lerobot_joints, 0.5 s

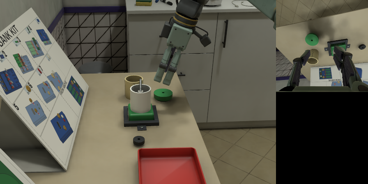R joints 81 102 -73 141 93 -85 70, 588 -47 106, 31 -4 -95, 13 99 0, 71. Torso joints 618. Camera 658 812 474, 0 -89 -45, -100 0 -1
{"j1.pos": 81.0, "j2.pos": 101.7, "j3.pos": -73.1, "j4.pos": 141.2, "j5.pos": 93.2, "j6.pos": -84.6, "j7.pos": 70.3, "grip.pos": 60, "t1.pos": 618.2}

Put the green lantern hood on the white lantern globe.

{"j1.pos": 86.6, "j2.pos": 98.6, "j3.pos": -80.8, "j4.pos": 142.5, "j5.pos": 86.1, "j6.pos": -83.1, "j7.pos": 71.5, "grip.pos": 60, "t1.pos": 618.0}
